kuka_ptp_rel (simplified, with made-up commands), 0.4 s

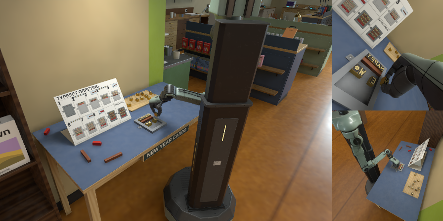R joints -99 -12 121 -40 -94 46, 157 351 67, 18 -12 -98, 76 65 6, 9, tips 19 36 149, 21 75 150, 8 54 75, -13 51 67. Torso joints 721. Base. Camera -1082 460 835, 85 -12 -51, -11 -99 4

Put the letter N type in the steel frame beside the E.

PTP_REL {A1 -1.78, A2 0.16, A3 -0.92, A4 -0.78, A5 -1.01, A6 2.56}
GRIP(0.0)
